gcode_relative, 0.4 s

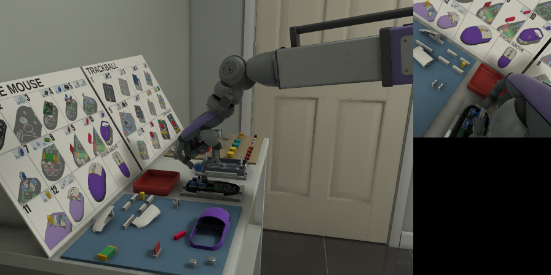R 749 41 55, -20 8 -98, 95 27 -17, 5, tips 18 29 105, 18 65 105, 7 32 69, -8 28 65, -17 31 56. Base. Camera 338 726 371, 48 -83 -29, -87 -50 1

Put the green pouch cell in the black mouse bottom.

G91 G1 X-0.2 Y83.6 Z12.6 A-1.6 B-3.2 C-2.5 S5.3
M100 (middle) 0.0 2.3 8.3
M100 (ring) -1.0 -0.1 7.8
M100 (little) -1.7 0.9 6.9
